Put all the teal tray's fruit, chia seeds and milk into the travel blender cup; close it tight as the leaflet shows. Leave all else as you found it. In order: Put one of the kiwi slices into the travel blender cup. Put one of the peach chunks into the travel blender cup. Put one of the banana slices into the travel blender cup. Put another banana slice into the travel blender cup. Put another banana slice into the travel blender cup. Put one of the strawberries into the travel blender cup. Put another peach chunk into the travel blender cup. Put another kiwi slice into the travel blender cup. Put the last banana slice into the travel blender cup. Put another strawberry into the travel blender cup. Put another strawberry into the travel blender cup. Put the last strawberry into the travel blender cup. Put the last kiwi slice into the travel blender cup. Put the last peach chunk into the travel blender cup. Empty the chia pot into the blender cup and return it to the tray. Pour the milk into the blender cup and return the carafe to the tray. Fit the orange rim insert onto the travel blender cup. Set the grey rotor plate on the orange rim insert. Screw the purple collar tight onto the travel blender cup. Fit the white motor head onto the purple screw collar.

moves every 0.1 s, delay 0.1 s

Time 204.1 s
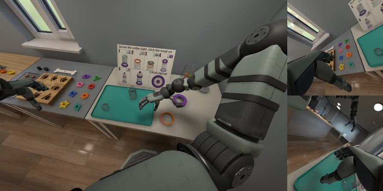C554 R507619311470592476406466490074t513496604i518582605m504582605r490582602e574528305 L399579302500600500535500406081t513510603i518411604m503411605r489410602e389530215 E480554

R495495486510478495500
R494495487510479494500
R492495489510479494500
R491495490510478495500
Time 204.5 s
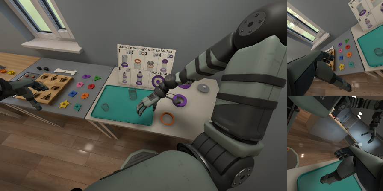C554 R505617306485597483413479455074t513496604i518582605m504582605r490582602e562520302 L399579302500600500535500406081t513510603i518411604m503411605r489410602e389530215 E480554

R490496491509478495500
R489496492509479495500
R489495494509482495500
R491496496507486496500
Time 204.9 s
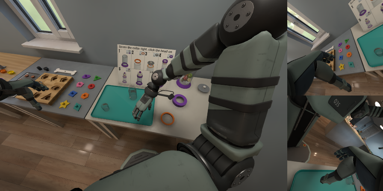C554 R500616303497600495432494427074t513496604i518582605m504582605r490582602e548515298 L399579302500600500535500406081t513510603i518411604m503411605r489410602e390530215 E480554

R495498497504491498500
R498499499
R501499500500499500500
hold
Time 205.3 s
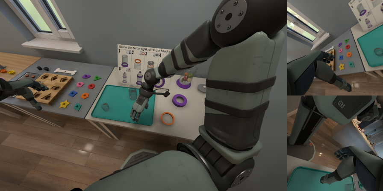C554 R498615303500600500441500420074t513496604i518582605m504582605r490582602e541513294 L399579302500600500535500406081t513510603i518411604m503411605r489410602e390530215 E480554

hold
hold
hold
R502500500
